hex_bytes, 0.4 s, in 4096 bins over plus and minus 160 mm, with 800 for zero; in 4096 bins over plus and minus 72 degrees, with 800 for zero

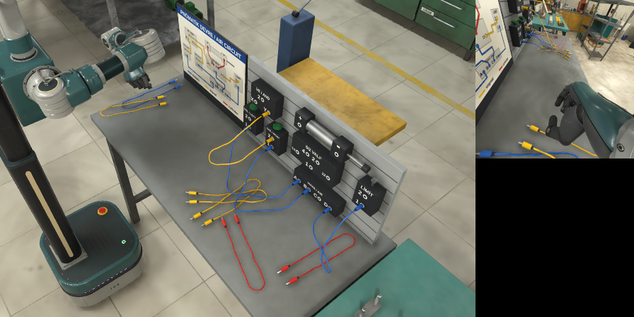R -352 1143 1437, 41 90 14, 32 0 -95, 11, tips 17 29 106, 17 65 108, 6 44 74, -10 40 66, -21 39 60. Base. Camera 1277, 0 74 67, 100 0 0

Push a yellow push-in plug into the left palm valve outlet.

80782A7FC800800800E408008008008008008008008008008008008008008008007FE7E57FF
